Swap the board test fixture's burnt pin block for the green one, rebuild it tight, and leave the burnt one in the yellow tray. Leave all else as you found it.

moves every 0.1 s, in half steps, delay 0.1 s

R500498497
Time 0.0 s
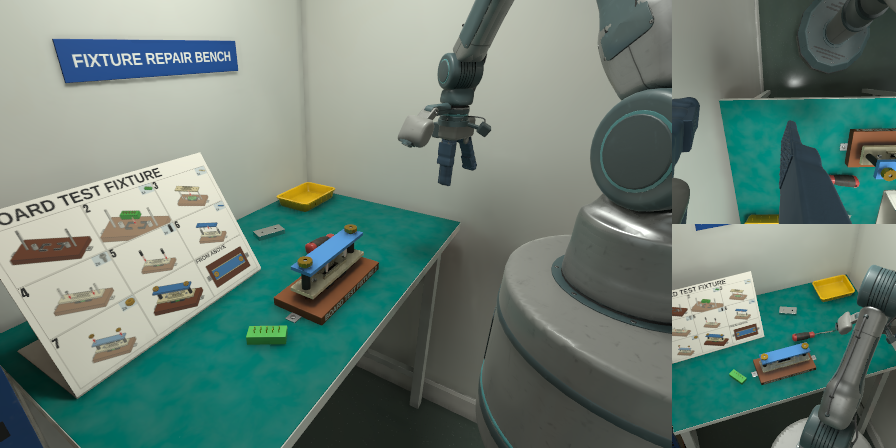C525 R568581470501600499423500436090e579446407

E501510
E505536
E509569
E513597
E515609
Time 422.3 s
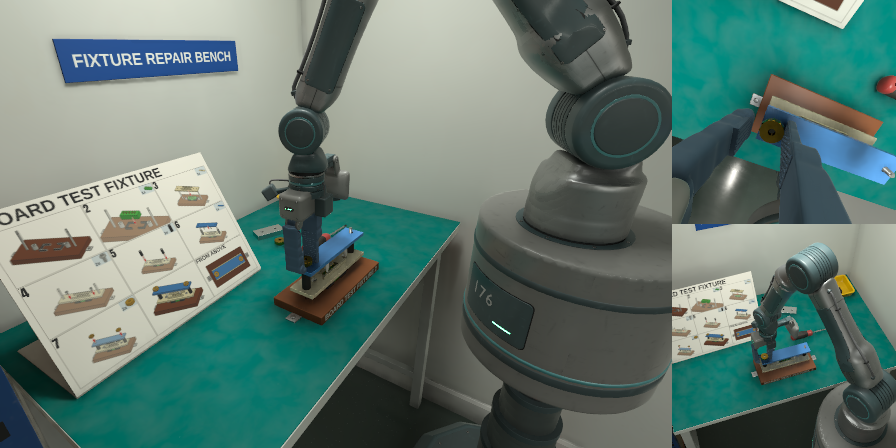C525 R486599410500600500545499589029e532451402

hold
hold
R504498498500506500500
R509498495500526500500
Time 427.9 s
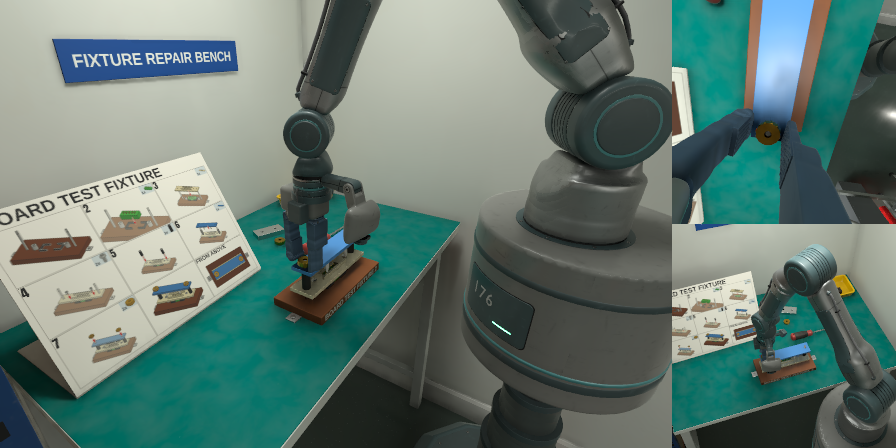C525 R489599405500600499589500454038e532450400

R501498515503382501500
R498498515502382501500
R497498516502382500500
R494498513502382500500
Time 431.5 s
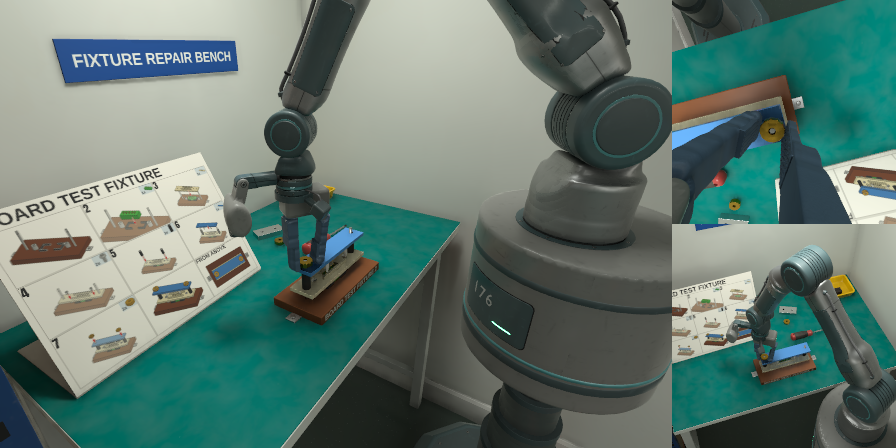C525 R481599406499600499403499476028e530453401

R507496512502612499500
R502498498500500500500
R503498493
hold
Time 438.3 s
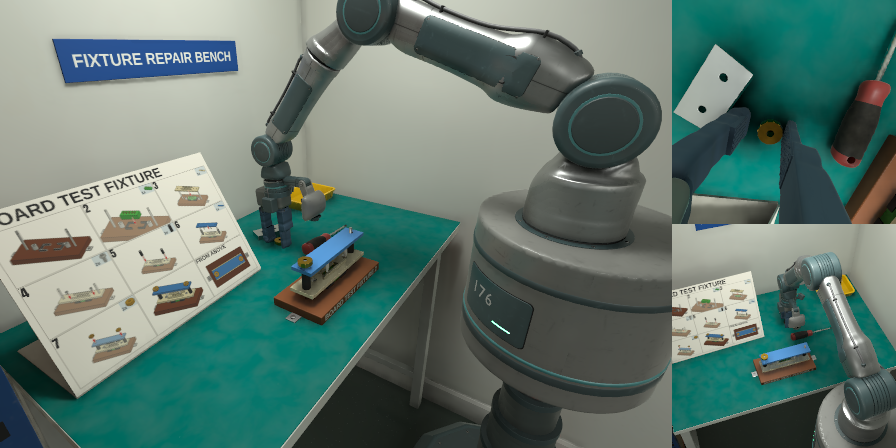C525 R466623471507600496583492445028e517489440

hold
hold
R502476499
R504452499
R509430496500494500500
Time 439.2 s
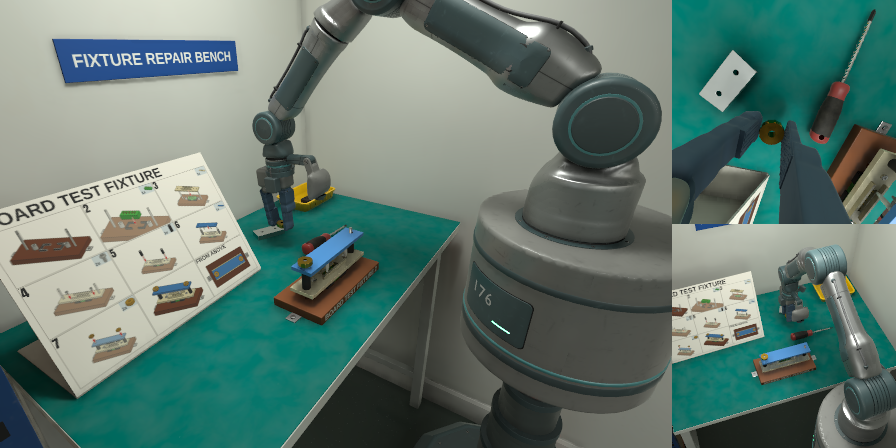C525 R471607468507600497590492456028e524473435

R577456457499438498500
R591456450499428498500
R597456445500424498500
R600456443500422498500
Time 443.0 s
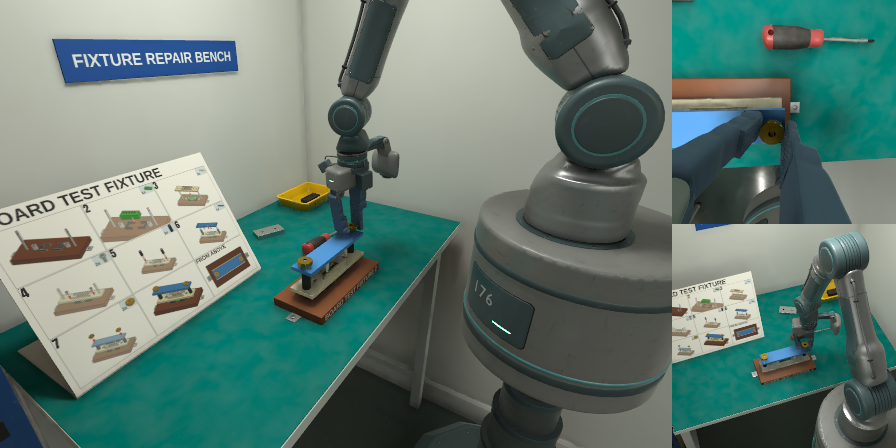C525 R511598445507600505579491561028e542448422

R509498482500578500500
R508498479498602499500
R505498478498612499500
R500498480498614500500
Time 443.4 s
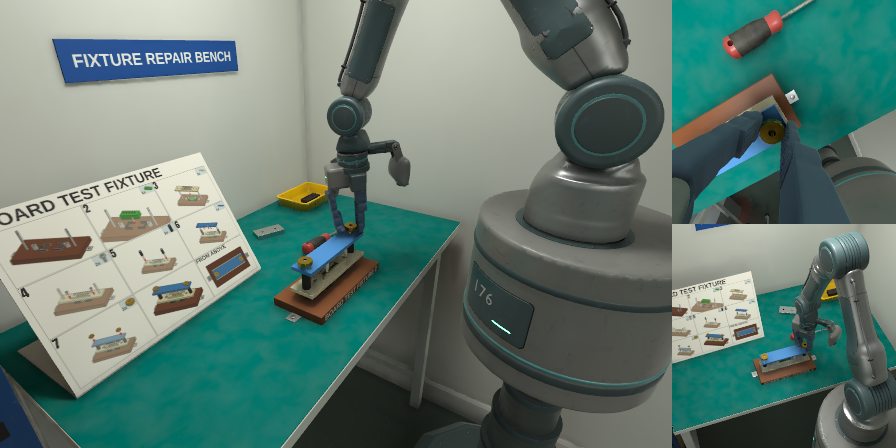C525 R512598442509600501600491499029e542448422

R496498480498614500500
R492498483498614500500
R489498485498614501500
R487498489498616501500
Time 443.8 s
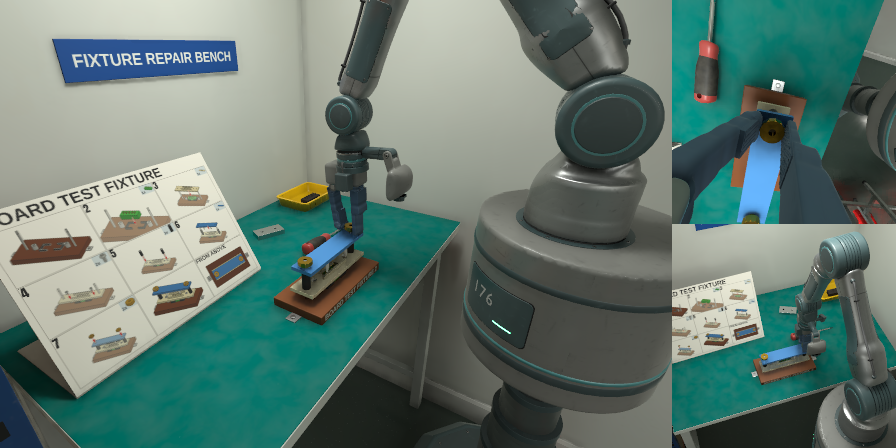C525 R510598439507600494567491426028e542448423

R485498492499616501500
R484498495499614502500
R485498501497614503500
R485498504498616504500
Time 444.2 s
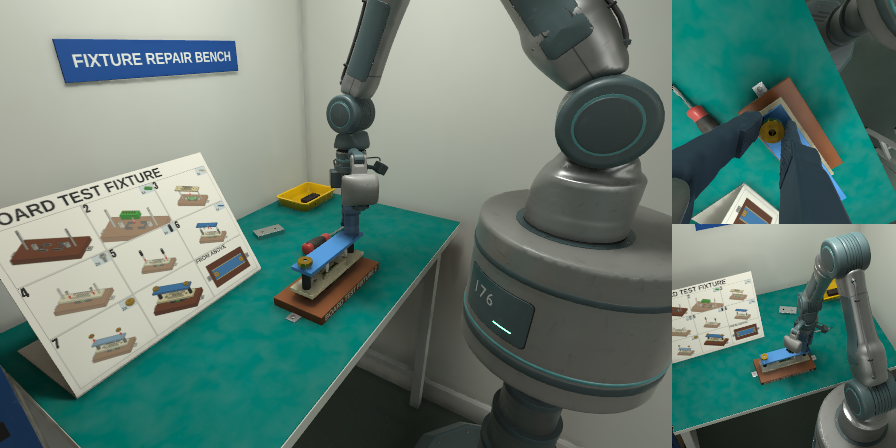C525 R507598438500600491491491401028e543448424

R487498507498616502500
R488498510500614500500
R492498514501614502500
R495498515500614503500
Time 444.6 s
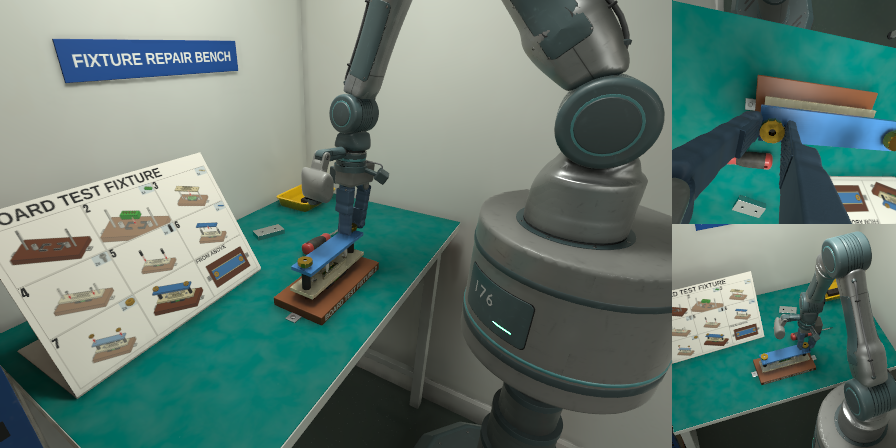C525 R505598440494600494420492440028e543448424

R498498516500612503500
R501498516499608502500
R505498515500604502500
R507498514500602502500
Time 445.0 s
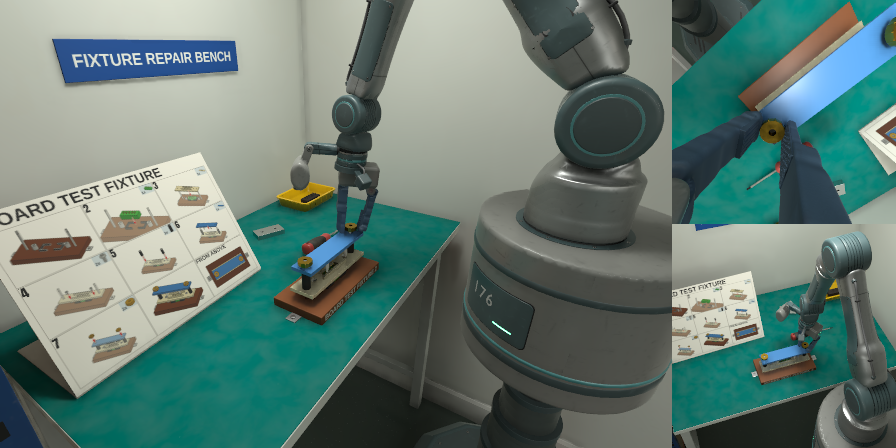C525 R504598443491600500401491514028e544447423

R510498513502600500500
R512498511502598499500
R514498508500600500500
R515498506500602500500
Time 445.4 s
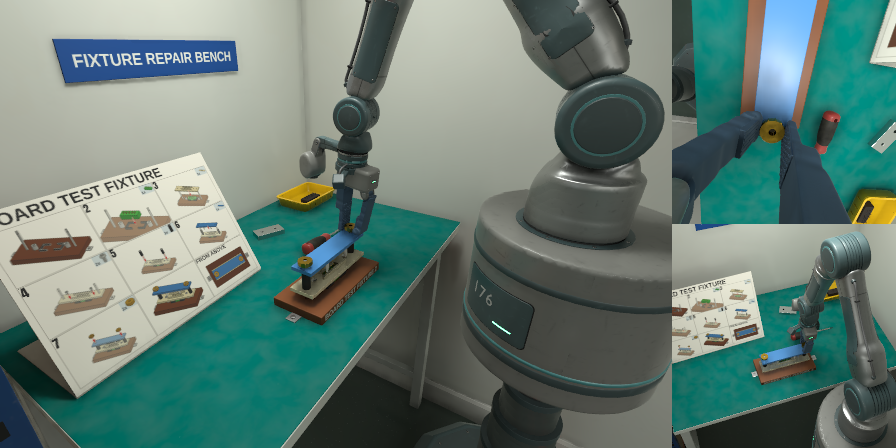C525 R506598445494600506436491576028e543447422

R515498504500598500500
R512498502500582500500
R509498499500562500510
R504498499500534500500
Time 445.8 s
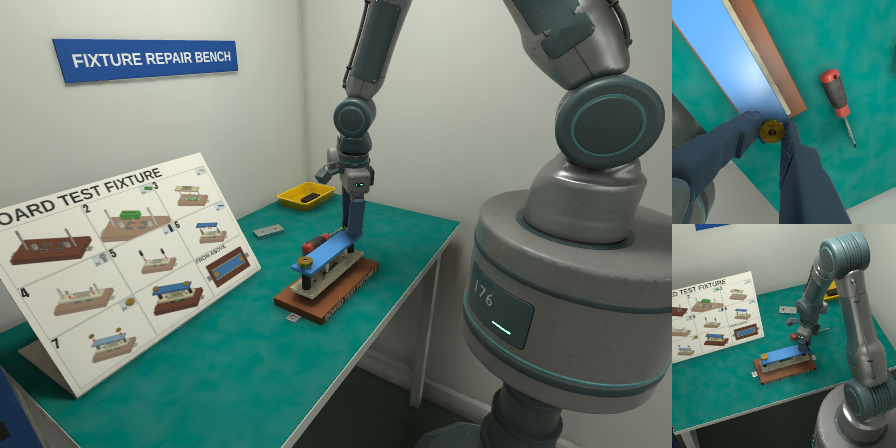C525 R508598446499600509489491599028e543447422

hold
hold
R500498498500494500500
R494498500500474500500
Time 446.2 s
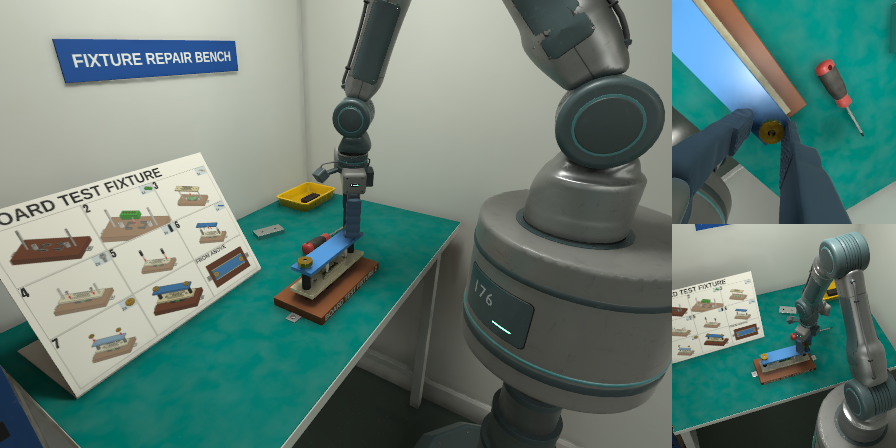C525 R508598446499600509493491599039e543447422

R488498501500450500500
R486498496500422500500
R488498491500402500500
R491498485500394500500
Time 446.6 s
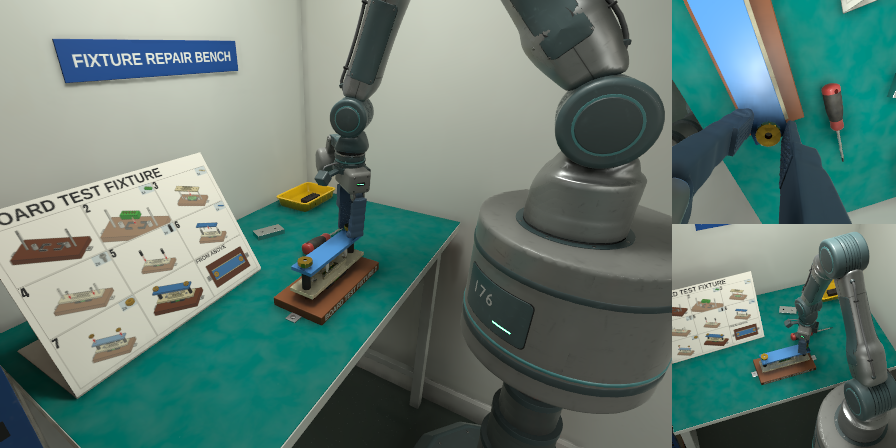C525 R505599446496600507445492583039e542448422

R494498484498392499500
R497498483499390499500
R500498483499390498500
R503498481500390500500
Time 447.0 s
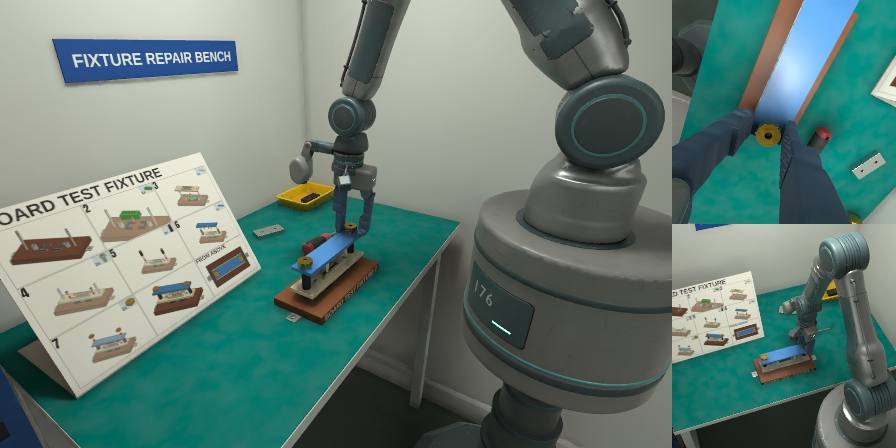C525 R503599442494600502402493520039e542448422

R506496480500388500500
R510496482500386498500
R513498484500386498500
R516498487503386499500
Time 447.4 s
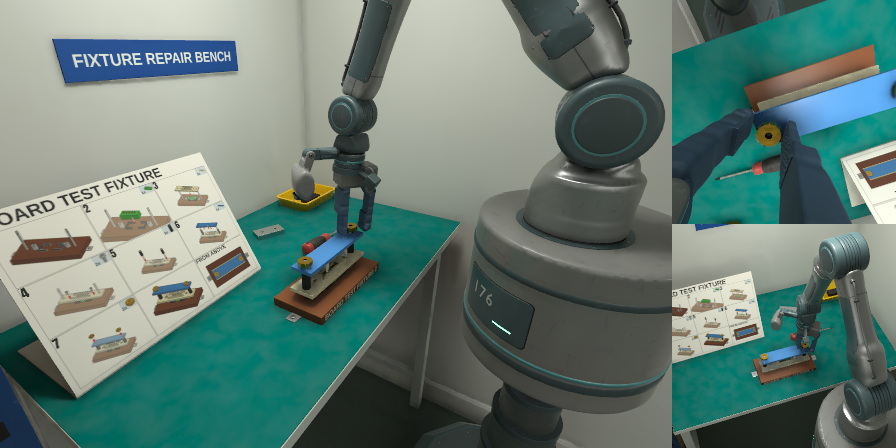C525 R505599439496600497418494442039e543448422

R518498491503386500500
R520498495501384499500
R520498497502386499500
R520498502502386499500
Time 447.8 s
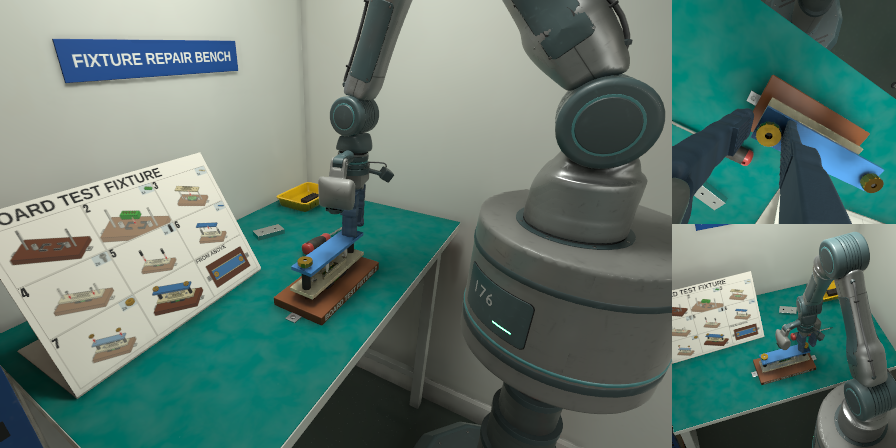C525 R508599438499600496488496401039e543447422

R519498506502386500500
R517498507502386500500
R516498511504386501500
R513498514504386502500
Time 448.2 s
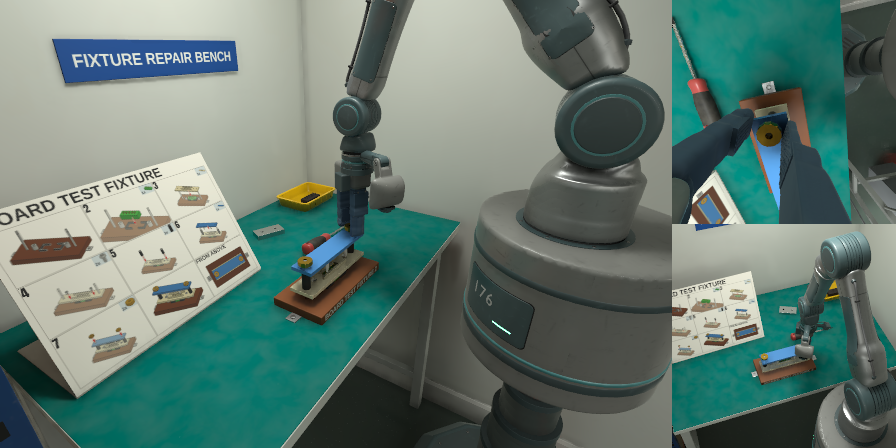C525 R511599439502600497565497424039e544447422

R510498516503386500500
R505498516503388500500
R501498515501388502500
R500496515501386502500
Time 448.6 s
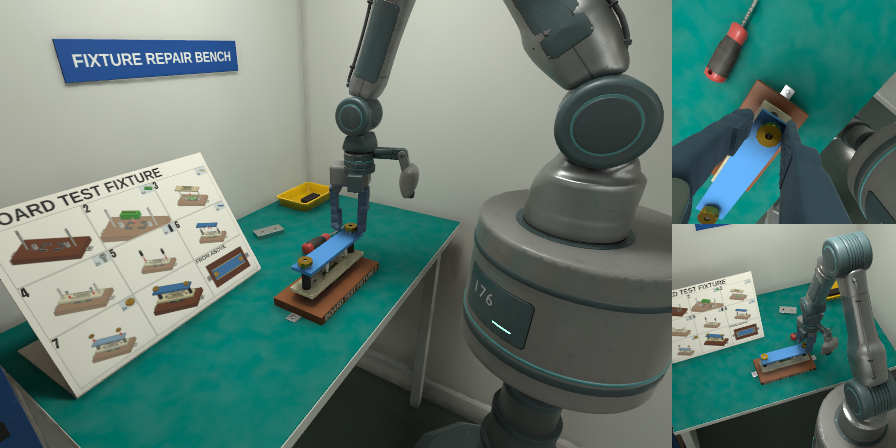C525 R512599443502600499600498496039e544447424

R499496512502388502500
R495498505502404502500
R494498500501428503500
R496498500500458500500
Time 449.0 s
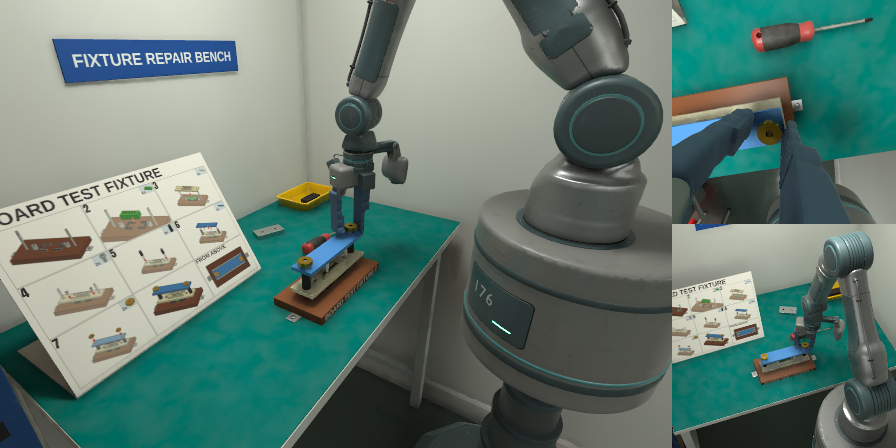C525 R511599445501600500580500560039e544448424

hold
hold
hold
R503498497500500503487
hold
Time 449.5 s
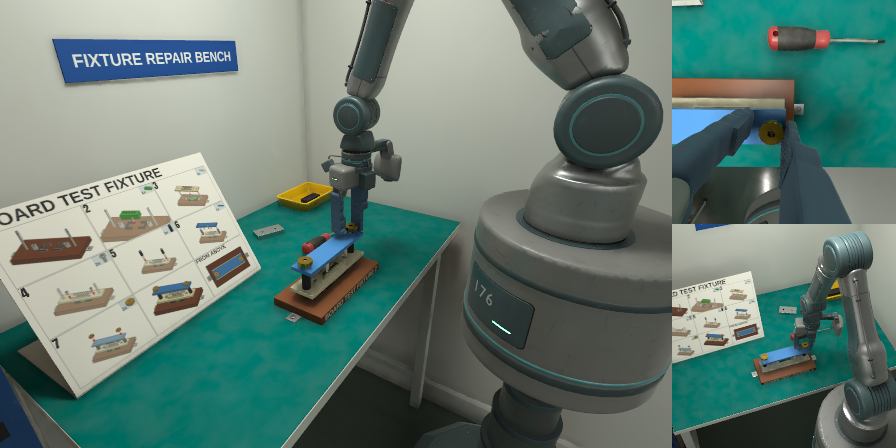C525 R511599445501600500575499566039e544448424

hold
hold
hold
hold
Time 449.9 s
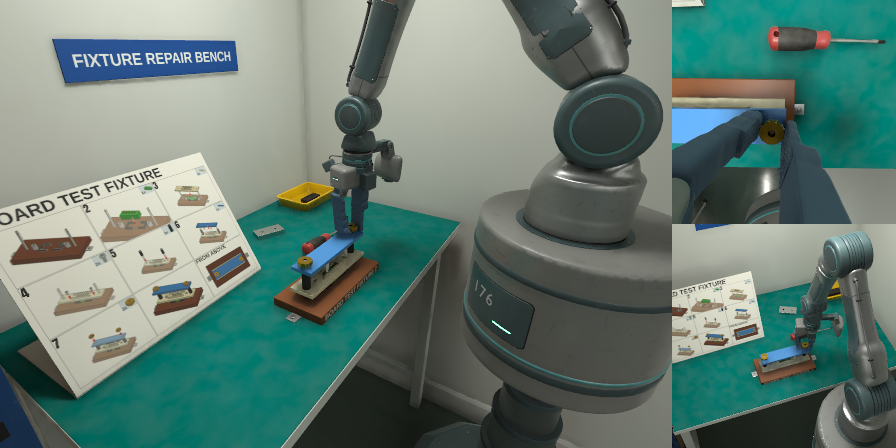C525 R511599445500600500575500566029e544448424

R503496497500510500500
R507496492500532500500
R507498488500560500500
R507498483500588500500
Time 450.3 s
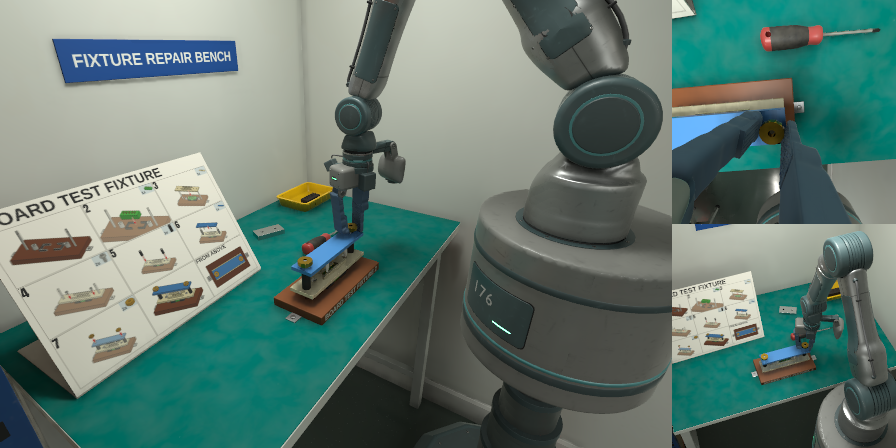C525 R511599444500600501588499547028e544447424

R506498480498608499500
R500498479497618501500
R496498479498620502500
R492498483498618500500
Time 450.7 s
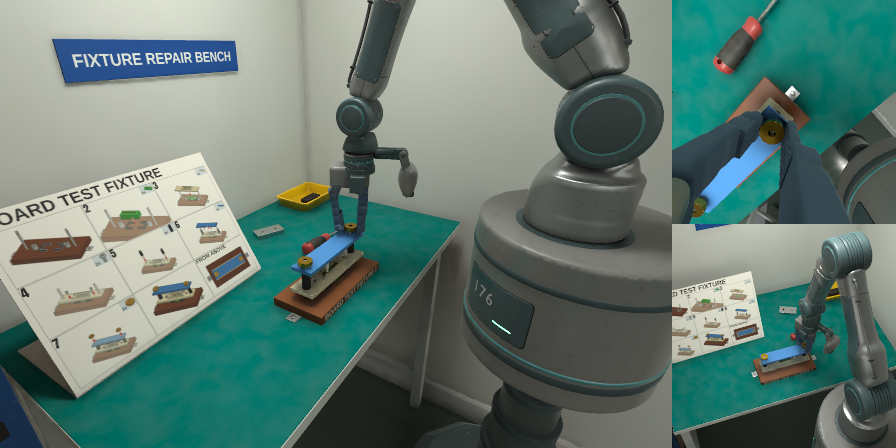C525 R511599441500600501595500468028e544447422

R490498484496618501500
R486498488497618502500
R485498492499618501500
R483498496499620502500
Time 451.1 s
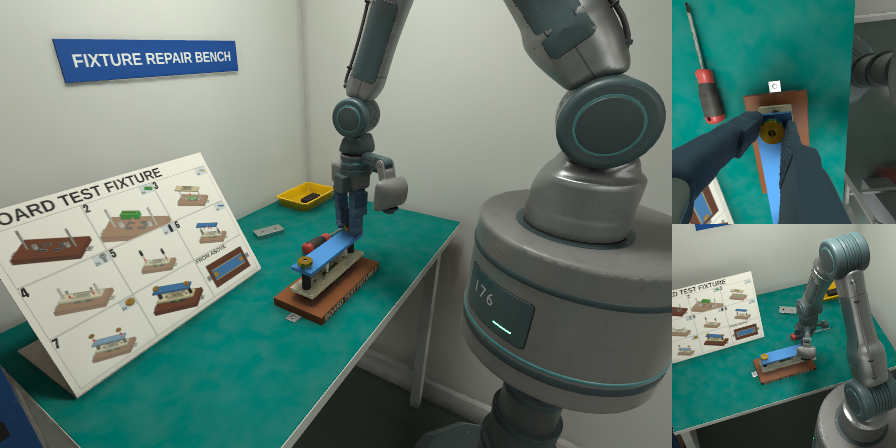C525 R509599439501600500539500408028e542447421

R483498499499620502500
R483498503500618502500
R484498507500618502500
R486498510499618504500
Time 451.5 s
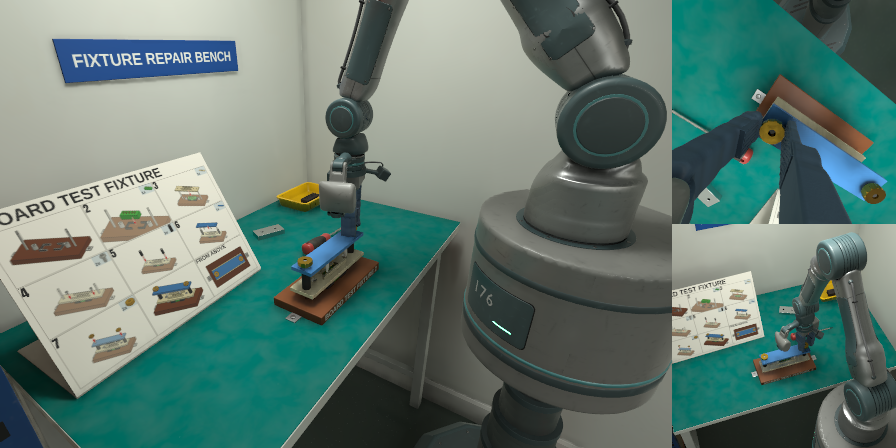C525 R506599439501600500455500411028e541448421

R489498514500620504500
R493498516500620503500
R496498518502618501500
R500498518502618501500
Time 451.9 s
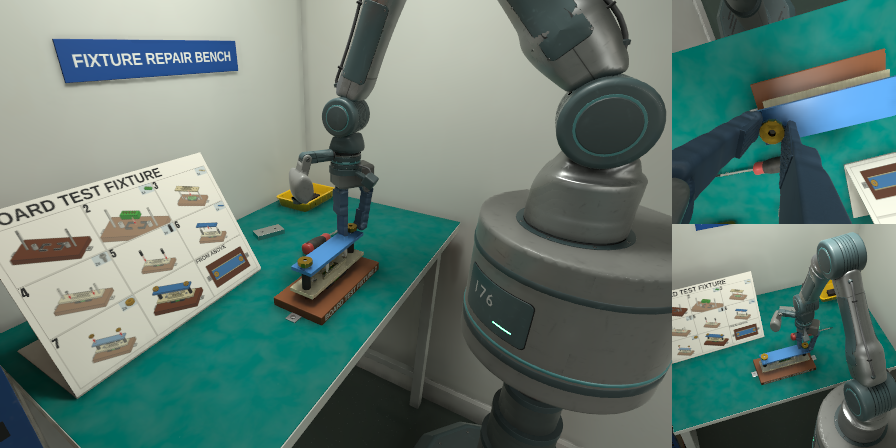C525 R504599442501600499403500476028e541449422

R506498518501620502500
R510498516500620502500
R513498514500618500500
R516498513502618499500
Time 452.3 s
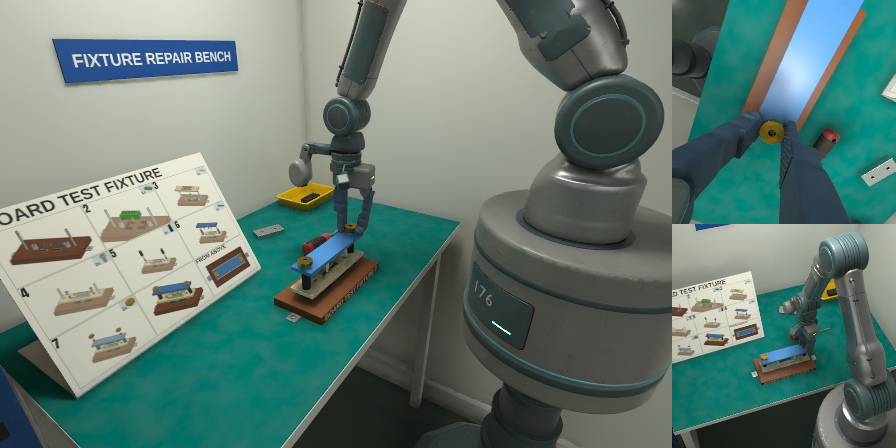C525 R505599444500600499418500558028e542449424

R517498510502618499500
R517498505500620500500
R517498503500610500500
R513496500501588498500
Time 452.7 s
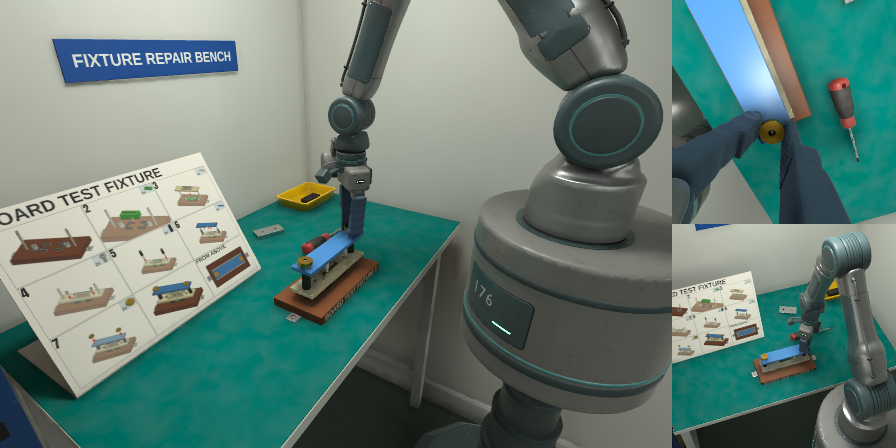C525 R508599446499600500488500599028e543448425

R508496499500560498509
R504496500500530498500
hold
hold
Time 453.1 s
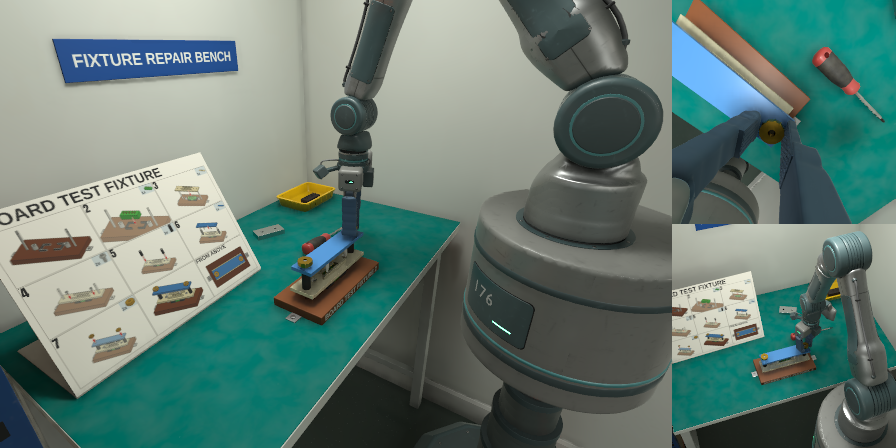C525 R508599446500600500516500599037e543448425

R500498500500490500500
R494498501500468502500
R488498502502440502500
R486498497502410500500
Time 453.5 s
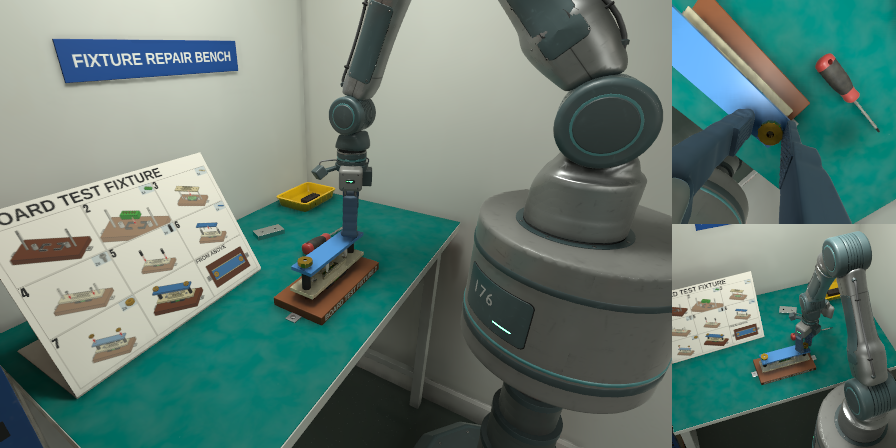C525 R507599446500600500494500600037e543449425

R486498491500390500500
R489498487500384500500
R492496485500382500500
R496496482502382501500
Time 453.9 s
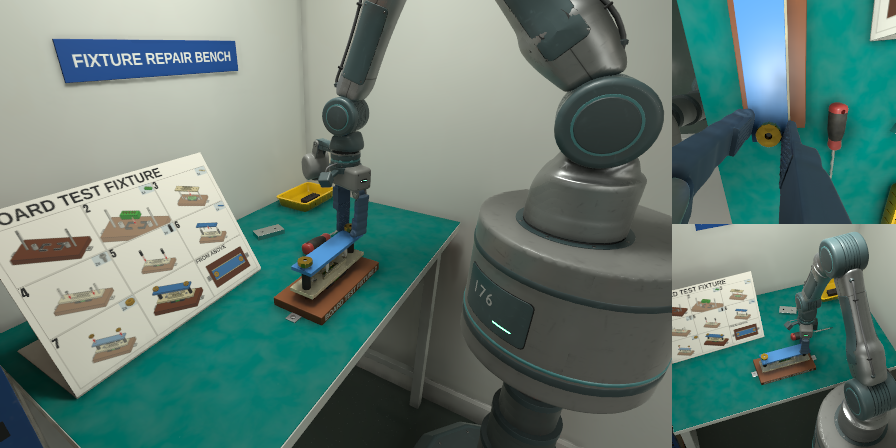C525 R504599444500600500423500564037e541449423

R499498483501382502500
R503498480500382500500
R505498482500382500500
R509496484500382500500
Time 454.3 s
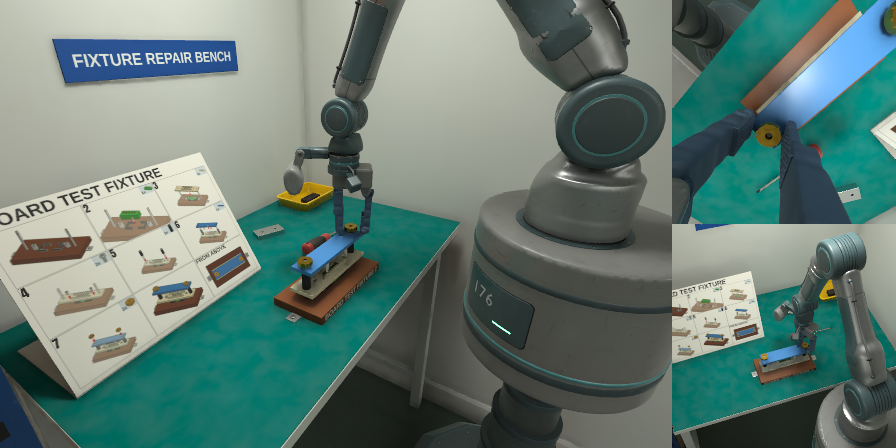C525 R504599441500600500401500483037e541449421

R512496486500382500500
R516498487500382500500
R518498491500382500500
R521498493500382500500
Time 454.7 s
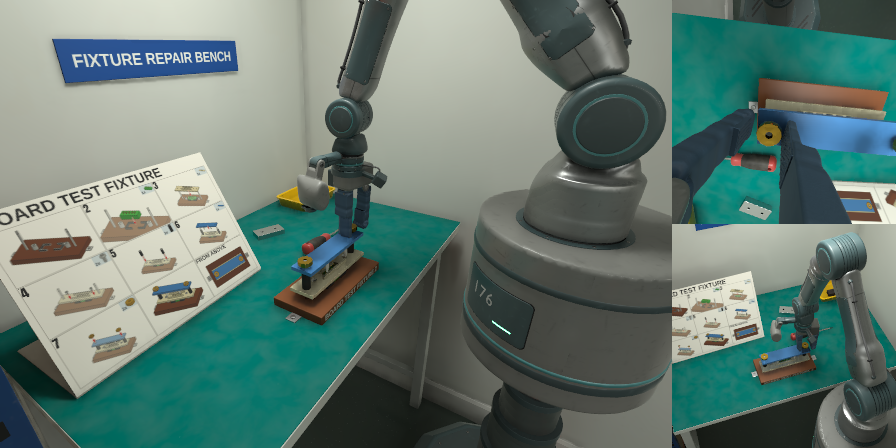C525 R507599438500600500448500414037e542448420

R520498497500382500500
R520498502500382500500
R519498506502382500500
R517498510502382498500
